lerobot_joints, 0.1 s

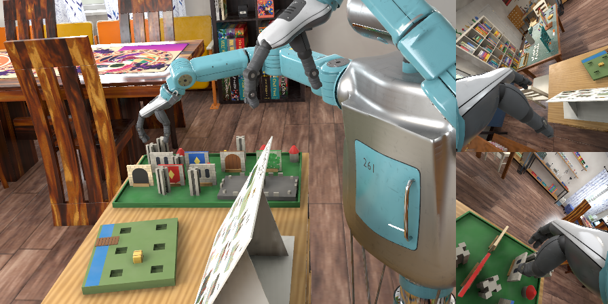R joints 90 97 -85 85 70 -55 38, 418 -688 131, 1 1 -100, 73 -68 0, 51, tips 15 14 124, 21 80 126, 4 80 126. L joints 132 24 -64 94 88 -115 69, 433 99 475, 0 0 -100, -100 0 0, 96, tips 15 12 123, 21 -106 124, 4 -106 125. Torso joints 279. Base. Camera 859 812 734, -38 -84 -40, -89 44 -8
{"right_j1.pos": 90.5, "right_j2.pos": 97.4, "right_j3.pos": -85.4, "right_j4.pos": 85.2, "right_j5.pos": 69.9, "right_j6.pos": -55.4, "right_j7.pos": 38.5, "right_grip.pos": 53, "right_thumb_x.pos": 15.1, "right_thumb_y.pos": 13.9, "right_thumb_z.pos": 124.2, "right_index_x.pos": 21.4, "right_index_y.pos": 79.7, "right_index_z.pos": 125.6, "right_middle_x.pos": 3.8, "right_middle_y.pos": 79.7, "right_middle_z.pos": 125.5, "left_j1.pos": 131.9, "left_j2.pos": 23.8, "left_j3.pos": -63.5, "left_j4.pos": 93.9, "left_j5.pos": 88.2, "left_j6.pos": -115.2, "left_j7.pos": 68.9, "left_grip.pos": 100, "left_thumb_x.pos": 15.2, "left_thumb_y.pos": 12.0, "left_thumb_z.pos": 123.1, "left_index_x.pos": 21.2, "left_index_y.pos": -105.7, "left_index_z.pos": 124.2, "left_middle_x.pos": 4.1, "left_middle_y.pos": -106.2, "left_middle_z.pos": 125.3, "t1.pos": 278.8, "forward.pos": 0.0, "left.pos": 0.0, "turn_left.pos": 0.0}

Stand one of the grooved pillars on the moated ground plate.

{"right_j1.pos": 89.1, "right_j2.pos": 96.5, "right_j3.pos": -84.3, "right_j4.pos": 75.8, "right_j5.pos": 68.4, "right_j6.pos": -57.0, "right_j7.pos": 41.8, "right_grip.pos": 53, "right_thumb_x.pos": 15.2, "right_thumb_y.pos": 13.7, "right_thumb_z.pos": 124.2, "right_index_x.pos": 21.4, "right_index_y.pos": 79.9, "right_index_z.pos": 125.6, "right_middle_x.pos": 3.9, "right_middle_y.pos": 80.4, "right_middle_z.pos": 125.5, "left_j1.pos": 131.9, "left_j2.pos": 23.8, "left_j3.pos": -63.6, "left_j4.pos": 93.9, "left_j5.pos": 88.2, "left_j6.pos": -115.2, "left_j7.pos": 68.9, "left_grip.pos": 100, "left_thumb_x.pos": 15.2, "left_thumb_y.pos": 12.0, "left_thumb_z.pos": 123.1, "left_index_x.pos": 21.2, "left_index_y.pos": -105.7, "left_index_z.pos": 124.2, "left_middle_x.pos": 4.1, "left_middle_y.pos": -106.2, "left_middle_z.pos": 125.3, "t1.pos": 278.8, "forward.pos": -0.1, "left.pos": -0.2, "turn_left.pos": 0.0}
